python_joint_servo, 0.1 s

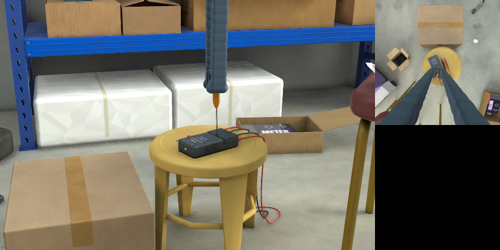R joints 28 75 71 0 35 114, 774 -393 433, 0 0 -100, 62 -79 0, 13. Torso joints 48. Camera 279 608 700, 47 -82 -32, -87 -49 0
arm.servo_j([0.485, 1.302, 1.237, -0.003, 0.604, 1.993])
arm.gripper.move(0.013)
torso.move(0.048)

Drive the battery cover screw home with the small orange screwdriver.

arm.servo_j([0.484, 1.300, 1.244, -0.005, 0.599, 1.648])
arm.gripper.move(0.007)
